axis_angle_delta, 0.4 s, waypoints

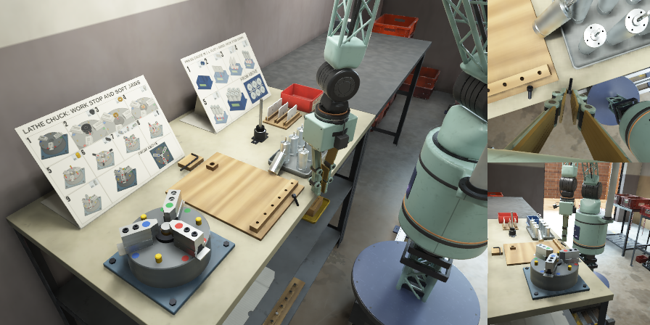R 361 320 24, 0 0 -100, -44 -90 0, 12. Base. Camera 94 1133 701, 45 -67 -58, -83 -56 1

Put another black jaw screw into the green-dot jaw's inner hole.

position: 0.0 0.0 0.7; gripper: 0.0
base: 0.0 0.0 0.0
